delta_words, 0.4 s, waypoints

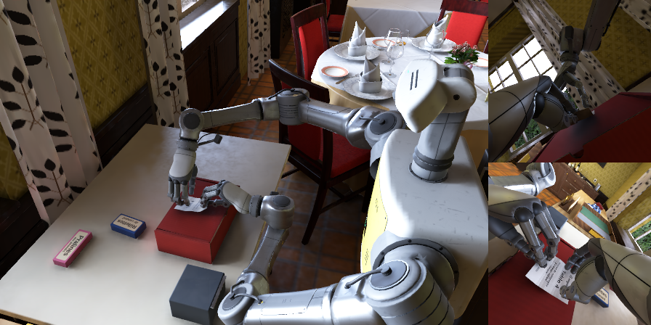R -183 828 940, 0 100 0, -31 0 -95, 34, tips 14 25 134, 25 75 135, 6 76 135, -11 76 131. L -118 827 917, -77 59 24, 56 81 -18, 0, tips 17 -42 134, 25 -54 135, 6 -57 135, -11 -55 131. Camera 953, -1 60 80, 100 1 0

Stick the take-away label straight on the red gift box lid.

R left 1 down 19 away 1 open 1t499500500i500500499m500500500r500500500 L right 0t500495499i499503499m500501500r500500500
